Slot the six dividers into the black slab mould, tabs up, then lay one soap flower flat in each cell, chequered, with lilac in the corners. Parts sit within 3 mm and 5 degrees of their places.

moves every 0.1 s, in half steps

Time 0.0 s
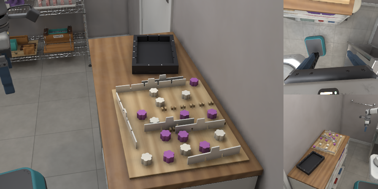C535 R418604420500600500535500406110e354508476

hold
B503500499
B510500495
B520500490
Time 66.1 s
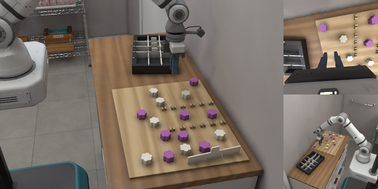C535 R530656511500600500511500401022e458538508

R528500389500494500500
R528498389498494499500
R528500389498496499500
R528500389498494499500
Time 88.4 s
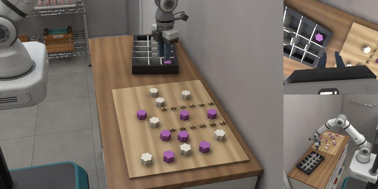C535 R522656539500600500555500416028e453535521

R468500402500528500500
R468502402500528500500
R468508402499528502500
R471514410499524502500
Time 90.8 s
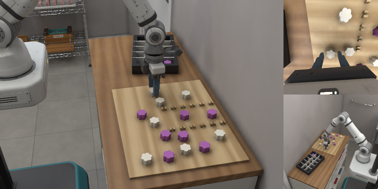C535 R510672504500600500526500403046e457537505

hold
hold
R500500500500500500481
hold
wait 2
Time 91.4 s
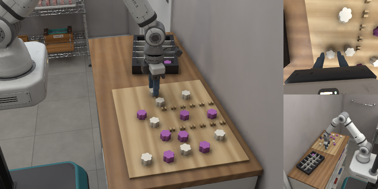C535 R510672504500600500526500403038e457537505

hold
hold
R500496500
R500494500
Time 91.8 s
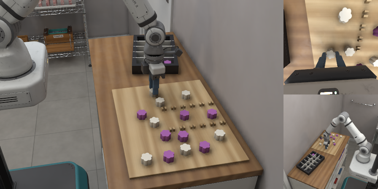C535 R510672504500600500526500403031e457537505

R500482500
R500466500498498499500
R501446507498494499500
R500430521498486499500
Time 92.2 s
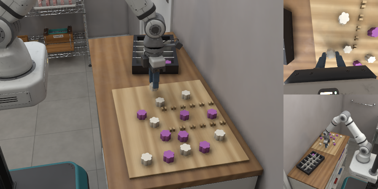C535 R510665505500600499528499404031e453533505

R502430540498480496500
R504444566496476495500
R505466588495474497500
R508484599495472497500
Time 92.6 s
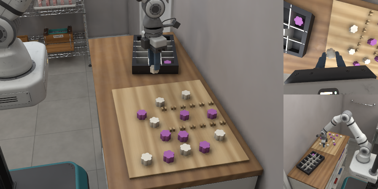C535 R511653520503600496545495411031e446527512

R508496599495472497500
R506500600493472496500
R506502600493472496500
R507506598495474497500
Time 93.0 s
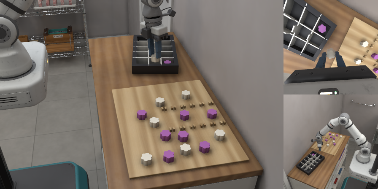C535 R513654541507599492562489422031e446529524

R505510588497478498500
R505514572498484499500
R504516550498492499500
R503512527
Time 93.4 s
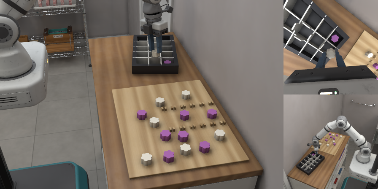C535 R514657554508599491569487429031e447533532

R500508509
hold
hold
R500500500
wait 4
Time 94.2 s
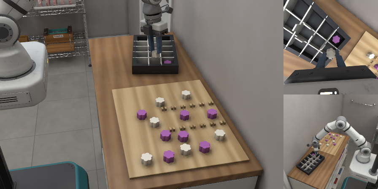C535 R514657555508599491569488428031e448534533

R500514500500498500500
R500528500
R500540500
R500540500
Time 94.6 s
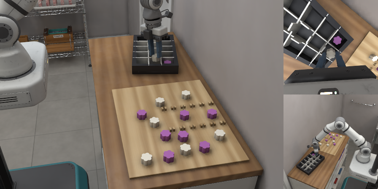C535 R514663555508599491569488429031e450537534

R498534499
R498524499
R495512504
R492504507502500501500
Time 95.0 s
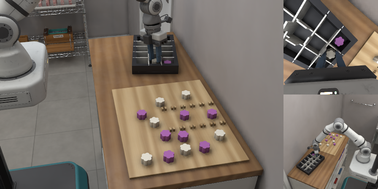C535 R514668555508599491569488429031e452539535

R492506507508500507500
R496508502514500515500
R500510500514500515500
R503510499508500509500
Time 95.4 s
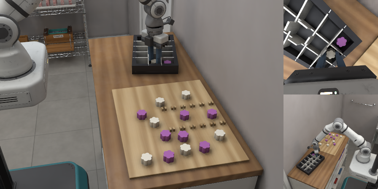C535 R513669555500600499570499428031e455541534

hold
R501500498
hold
hold
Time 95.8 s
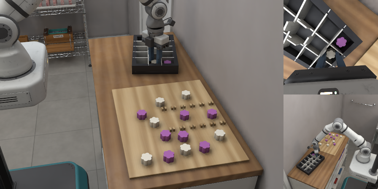C535 R513670555500600500570500428031e455542533

R500500500500500500510
R500500500500500500503
hold
R501498498
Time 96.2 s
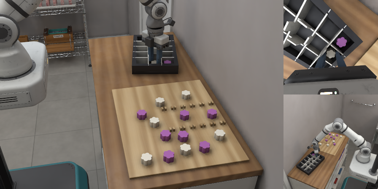C535 R513670555500600500570500428033e455542533

hold
hold
R501498498500500500494
hold
R500498500
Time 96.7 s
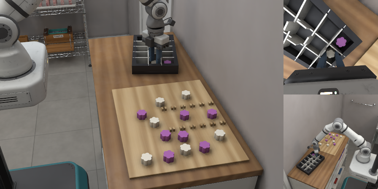C535 R513670555499600500570500428027e455542533

hold
R499496502
R500492500
R500480500
R500462500500502500500
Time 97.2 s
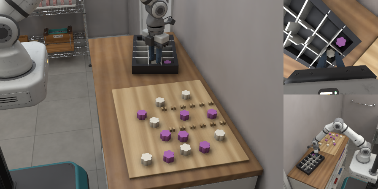C535 R513668555500600500570500428027e455540533

R496450486500508500500
R492446461500516500500
R488456431500526500500
R483474408500534500500
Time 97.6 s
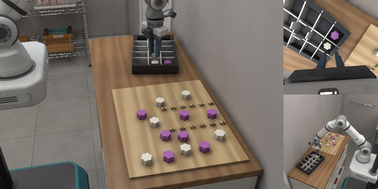C535 R512658548500600500562500421027e449533527

R481490395500538500500
R482496389500540500500
R482500386500540500500
R481500388497540501500
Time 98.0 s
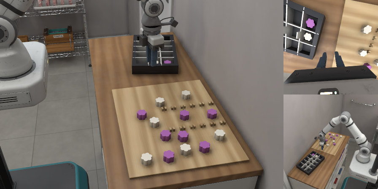C535 R508656526500600501537501407027e447528515

R480500390497540501500
R482498389500540500500
R481500388500540500500
R481500388500540500500
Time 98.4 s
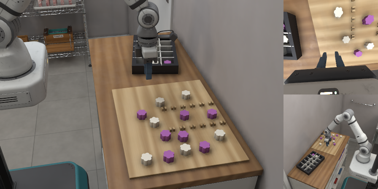C535 R504656502500600501509501400027e445526503

R481502391497540501500
R482506389497540501500
R483512396500534500500
R484520411500526500500
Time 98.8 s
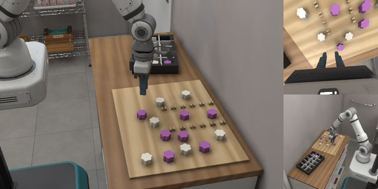C535 R500658480500600501481501402027e443526492

R490524437498516499500
R495522468497508501500
R499514490
R499504497
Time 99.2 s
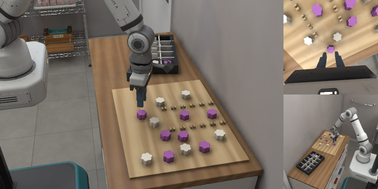C535 R498662471500600500474500403027e445528487

hold
R500500500
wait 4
R500504500500500500519
R500512500
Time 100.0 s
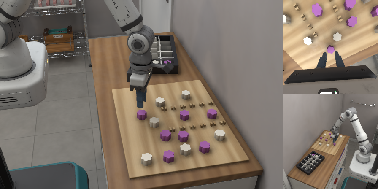C535 R498662471500600500474500403027e446528487

R500524500
R499536502
R499538502
R499532502
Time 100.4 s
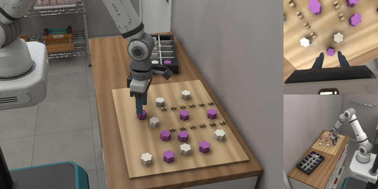C535 R498669472500600500474500403046e450532486

R500520500501498498500
R500514500
hold
hold
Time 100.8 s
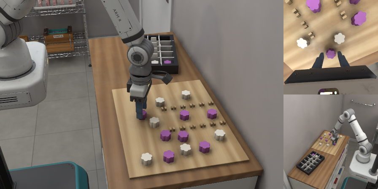C535 R498672472500600500475500403046e451534485

hold
hold
R498500499500500500481
hold
hold
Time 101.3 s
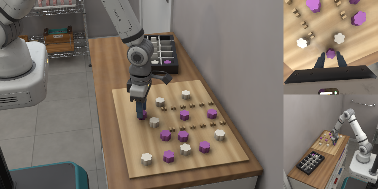C535 R498672471500600500475500403033e451534485

hold
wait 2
R500498500
R500494500
R500488500
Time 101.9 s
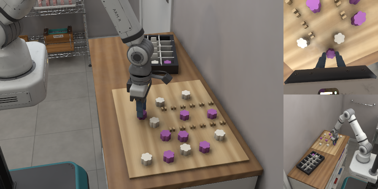C535 R498672471500600500475500403031e451534485

R500474500500502500500
R501458503499504502500
R499434518499508502500
R499420538499512502500
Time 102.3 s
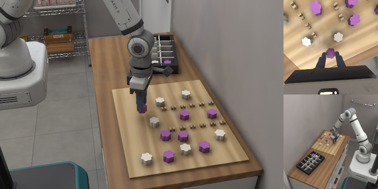C535 R498665472500600500473500404031e446529487

R498434568498516503500
R500460594495520504500
R500482610495520504500
R500492615496520502500
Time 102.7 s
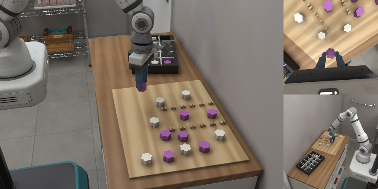C535 R499653490497600497460496409031e441523499

R499498612499520502500
R500502613499522502500
R500502613496522502500
R500500613496520502500
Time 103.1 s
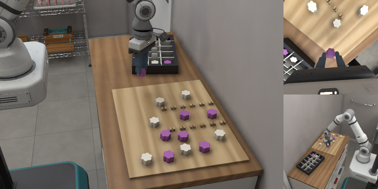C535 R499653514495600495446493416031e442524511

R499500612496520502500
R500500613497520501500
R499502612496520502500
R500504610496520502500
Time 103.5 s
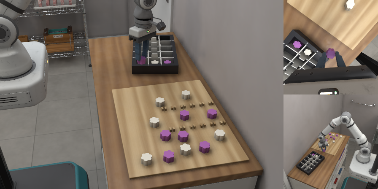C535 R499654534493600493436490423031e443526523

R500512597497516501500
R500516581500510500500
R499516550500506500500
R500512525
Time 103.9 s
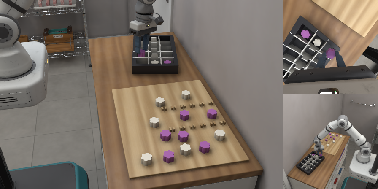C535 R499656554491599491429488431031e445531533

R499508506
hold
hold
hold
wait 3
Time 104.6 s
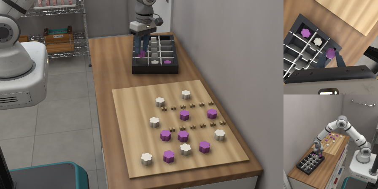C535 R499657555491599491429488431031e445532533

R500512500
R500526500
R500538500
R500540500
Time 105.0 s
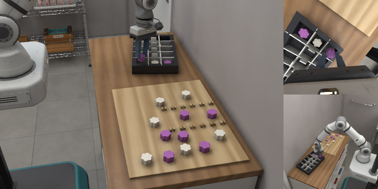C535 R499663555491599491429488431031e447534534

R500534500
R502526501502500501500
R504512505
R508504507501500498500
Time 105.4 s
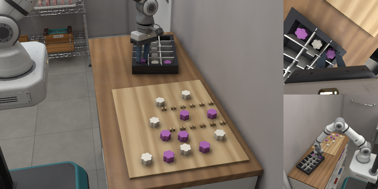C535 R500668555491599492429488431031e450537535

R506504506507500492500
R503508502512500486500
R500508500512500486500
R498508499509500492500
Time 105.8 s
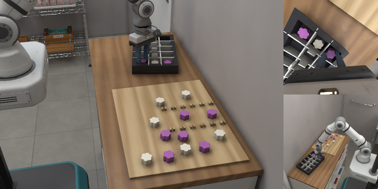C535 R500669556498600498428498430031e449536534

R499506497
hold
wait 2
R500498500500500500510
R500498500500500500503
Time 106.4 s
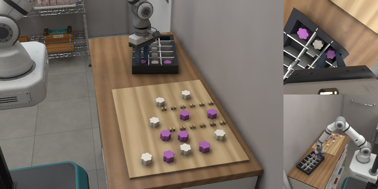C535 R500670555500600500428500430031e449536534

hold
hold
R498498499
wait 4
R498498499499500502495
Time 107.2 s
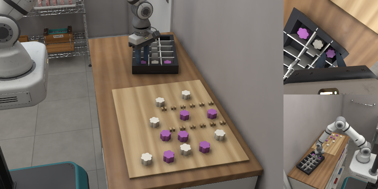C535 R500669556500600501428500430033e449535533

hold
hold
hold
R502498501
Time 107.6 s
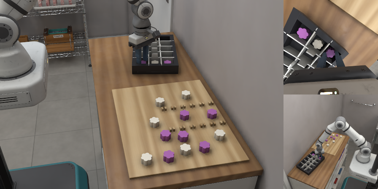C535 R500669555499600500428500430028e449535534

R500496500
R500488500
R500478500
R507462492
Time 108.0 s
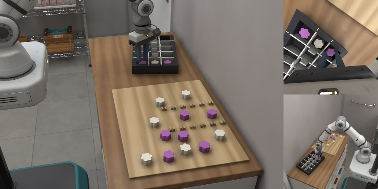C535 R500666555499600500428500430028e448534533

R516446477500502500500
R533444454
R548460431500502500500
R561480417498502499500
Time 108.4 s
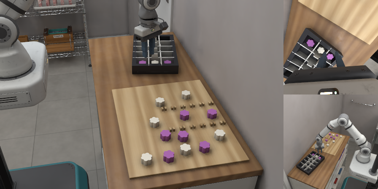C535 R506657547499600500427500431028e446530526

R565494413498502499500
R565498413500502500500
R564500412500502500500
R564500412
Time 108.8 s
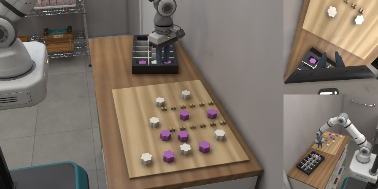C535 R521656526499600500426500432028e452534517

R563502414498502499500
R564504412498504499500
R564508412
R559514421
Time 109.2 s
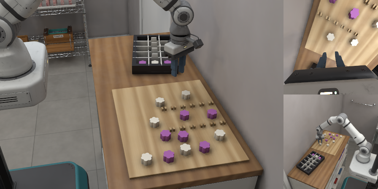C535 R532657510499600500425499434028e460540508

R548520435501502498500
R532522456
R516518477
R507512492498500499500
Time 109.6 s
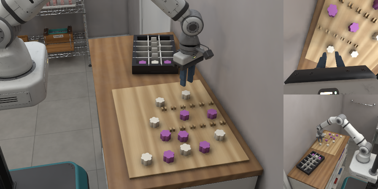C535 R540661500500600500425500434028e465547502

hold
hold
hold
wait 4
R498504499500500500518
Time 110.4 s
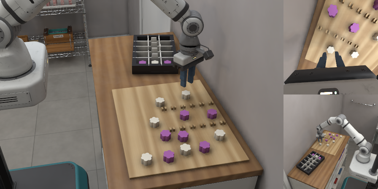C535 R540662500500600500425500434028e465547502

R500512500
R500526500
R500536500
R497538501500498500500
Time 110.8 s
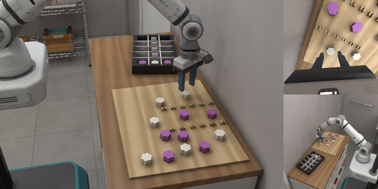C535 R540667500500600500425500434046e467550502

R498532499
R500522500
R500514500
hold
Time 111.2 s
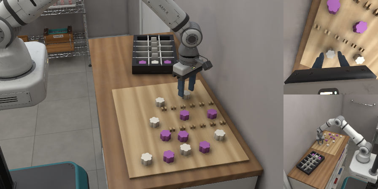C535 R540672500500600500425500434046e469553502

hold
hold
R500500500500500500481
hold
hold
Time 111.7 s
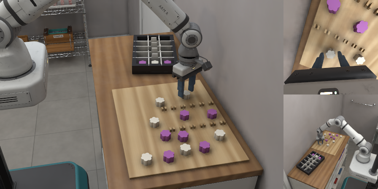C535 R540672500500600500425500434046e469553502

hold
R500498500
hold
R500496500
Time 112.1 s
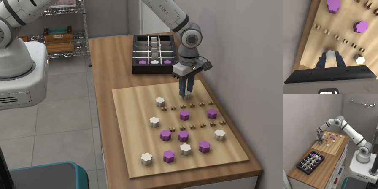C535 R540672500500600500425500434031e469553502

R500494500
R500482500
R500466500
R498444508
